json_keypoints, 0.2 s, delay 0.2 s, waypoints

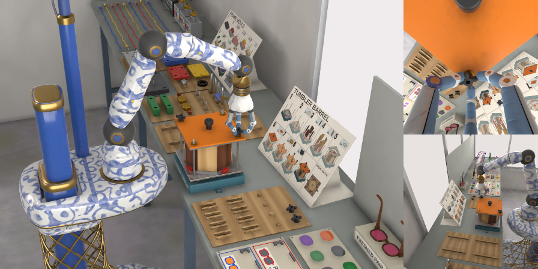R 486 -51 223, -2 -3 -100, 96 27 -2, 24, tips 0 -19 146, 18 10 145, -18 11 146. Base. Camera -224 -1748 1349, 27 80 -53, 95 -32 0
{"arm": {"points": [488.6, -47.6, 343.3, 465.1, -56.6, 223.9, 507.9, -44.8, 222.8], "thumb": [0.0, -18.9, 146.1], "index": [18.2, 10.2, 145.0], "middle": [-17.8, 10.8, 145.5]}, "base": [0.0, 0.0, 0.000]}

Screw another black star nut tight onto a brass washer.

{"arm": {"points": [489.2, -48.9, 341.1, 472.1, -53.0, 221.4, 501.3, -50.2, 220.8], "thumb": [0.0, 2.6, 134.5], "index": [-4.1, -6.1, 131.1], "middle": [6.2, -5.8, 129.6]}, "base": [0.0, 0.1, 0.000]}
